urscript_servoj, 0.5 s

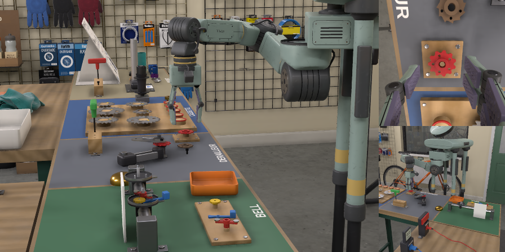R joints 77 102 -71 132 -68 95 -47, 552 -45 65, 0 1 -100, 96 27 0, 60. Torso joints 611. Base. Camera 309 1680 452, 13 -96 -23, -99 -13 -1
servoj([1.3414, 1.7738, -1.2395, 2.3111, -1.1935, 1.6660, -0.8181])
rq_move(127)
set_torso([0.611])
set_base([0.000, 0.000, 0.0000])

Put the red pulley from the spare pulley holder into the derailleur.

servoj([1.3397, 1.7607, -1.2728, 2.3227, -1.2262, 1.6500, -0.8150])
rq_move(137)
